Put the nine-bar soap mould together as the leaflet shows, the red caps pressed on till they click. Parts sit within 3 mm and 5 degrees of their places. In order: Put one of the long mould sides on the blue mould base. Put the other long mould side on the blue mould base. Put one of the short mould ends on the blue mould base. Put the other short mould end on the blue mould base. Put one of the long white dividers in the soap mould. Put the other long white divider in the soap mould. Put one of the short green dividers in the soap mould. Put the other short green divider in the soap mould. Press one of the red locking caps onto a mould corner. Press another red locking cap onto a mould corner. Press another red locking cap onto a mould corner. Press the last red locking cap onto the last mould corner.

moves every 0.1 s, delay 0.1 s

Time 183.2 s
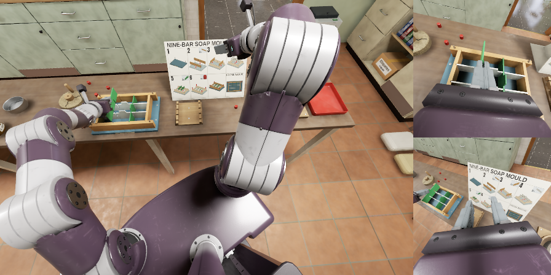C562 R514597395449558564578500563040e527536296 L383660386493555583600501508003e412582292

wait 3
L501501499
L501502500500501499500
L501503500
L501503499500501499500
L501503499
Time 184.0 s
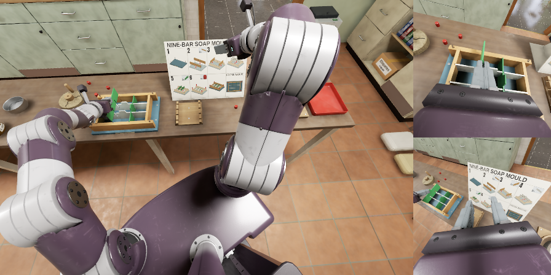C562 R514597395449558564578500563040e527536296 L383661386494556583600500507003e412583293

L500503499
L500504499
L500505499
L500505499
L500504499
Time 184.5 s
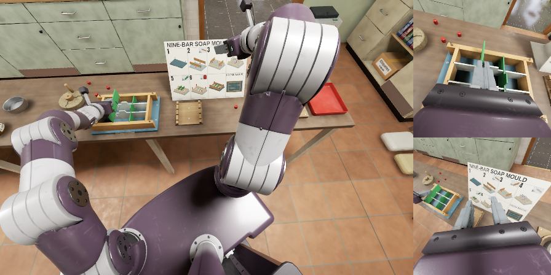C562 R514597395449558564578500563040e527536297 L383664386495556583600499507003e411585293

L500503499
L501504499
L501505499
L500505499
L500504498
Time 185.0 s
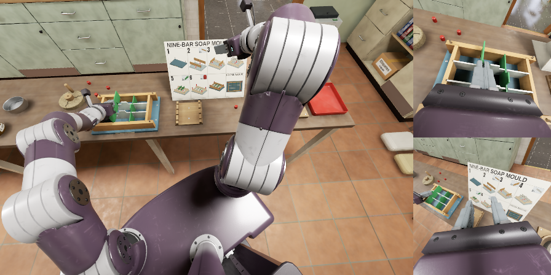C562 R514597395449558564578500563040e527536297 L383667387495555583600499507003e411587294

L500504499
L500504499
L500504499
L500504499
L500505499
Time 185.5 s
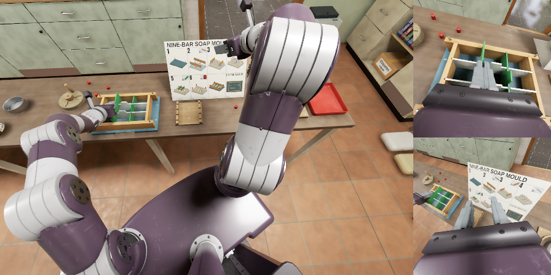C562 R514597395449558564578500563040e527536296 L383669386495555583600499507003e411589294

L500504499
L500504499
L500504499
L501504499
L501504499
